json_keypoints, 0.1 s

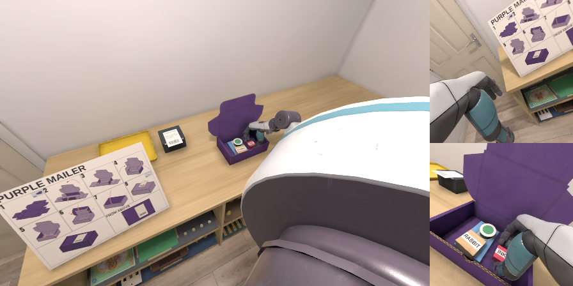R 366 -688 27, 6 18 -98, 95 -30 1, 48, tips 21 25 153, 30 91 155, 6 95 154. L 465 363 99, 0 0 -100, -97 25 0, 90, tips 21 -3 153, 30 -113 155, 5 -113 154. Base. Head -50 47. Camera 99 -61 714, 44 -53 -73, -77 -64 0
{"right": {"points": [357.9, -708.6, 144.6, 333.1, -677.4, 26.5, 397.9, -697.7, 27.0], "thumb": [21.2, 24.7, 153.0], "index": [30.2, 90.8, 154.6], "middle": [6.0, 95.0, 154.5]}, "left": {"points": [464.6, 362.0, 219.4, 411.6, 376.4, 99.4, 518.1, 348.6, 99.5], "thumb": [21.3, -2.7, 153.2], "index": [29.9, -113.2, 154.6], "middle": [5.5, -113.1, 154.4]}, "base": [0.0, 0.0, 0.000], "head": [-0.873, 0.814]}

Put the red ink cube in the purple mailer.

{"right": {"points": [352.3, -706.1, 174.0, 328.1, -675.1, 55.9, 391.6, -694.9, 56.4], "thumb": [21.2, 24.1, 152.9], "index": [30.2, 90.7, 154.6], "middle": [5.4, 92.4, 154.5]}, "left": {"points": [464.6, 361.9, 219.5, 411.8, 376.3, 99.4, 518.1, 348.5, 99.6], "thumb": [21.4, -2.6, 153.2], "index": [29.8, -113.5, 154.5], "middle": [5.5, -113.3, 154.4]}, "base": [-0.1, -0.2, 0.000]}
